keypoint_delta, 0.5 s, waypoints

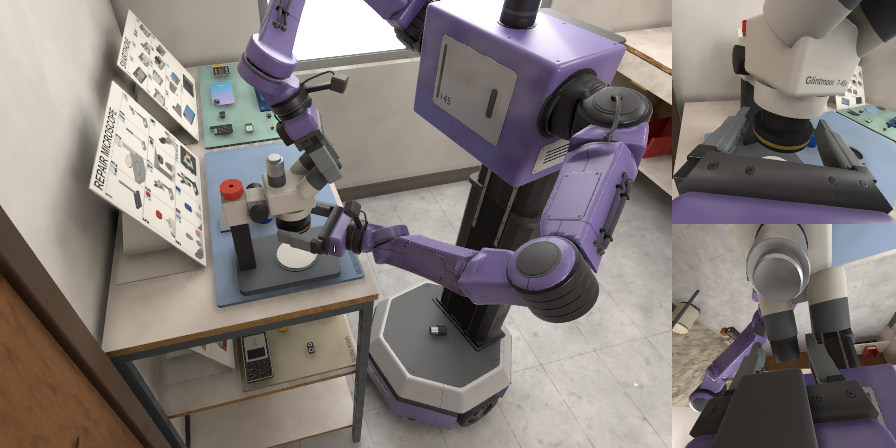R -9 488 656, 47 88 -7, -9 13 99, 60. L -88 638 667, -94 0 34, 34 0 94, 90. Base. Camera 1607, 0 70 72, 100 0 0

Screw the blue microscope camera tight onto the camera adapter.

R480465505500501499499501498 L500500500 B500500500
